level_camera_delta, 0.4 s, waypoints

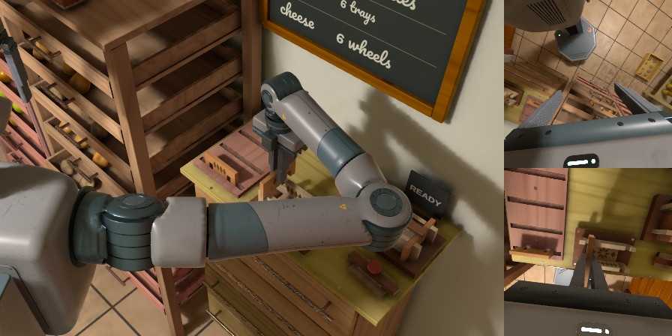R 60 1013 909, 0 100 -1, 71 -1 -70, 11. L -521 720 871, 0 100 0, -99 0 13, 128. Base. Camera 1128, 0 74 68, 100 0 0

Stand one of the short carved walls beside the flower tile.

R499519500500500500489 L500500500500500500500 B500500500
